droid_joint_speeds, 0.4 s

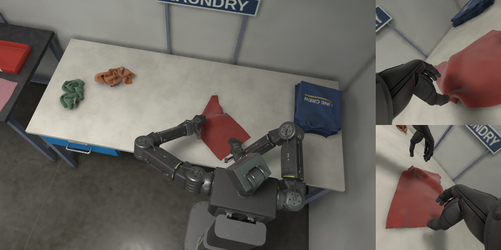R joints 99 0 -137 121 21 -72 133, 409 46 890, 20 6 -98, 92 32 21, 46, tips 13 10 105, 17 69 105, 4 69 105, -11 69 102, -23 71 92. L joints 67 69 -96 111 30 -25 52, 517 242 899, 21 -10 -97, -88 42 -24, 46, tips 12 -10 104, 18 -69 106, 3 -69 105, -10 -69 102, -23 -71 92. Torso joints 764. Base. Camera -287 199 2467, 45 7 -89, 20 -98 2

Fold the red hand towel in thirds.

[0.24, 0.34, -0.19, -0.13, -0.36, 0.94, -0.32, 0.43, 0.000, 0.000, 0.000, 0.000, 0.000, 0.000, 0.000, 0.000, 0.000, 0.000, 0.000, 0.000, 0.000, 0.000, 0.000, -0.11, -0.06, 0.12, 0.33, -0.24, -0.67, 0.48, 0.42, 0.000, 0.000, 0.000, 0.000, 0.000, 0.000, 0.000, 0.000, 0.000, 0.000, 0.000, 0.000, 0.000, 0.000, 0.000, -0.003, 0.000, 0.000, 0.000]
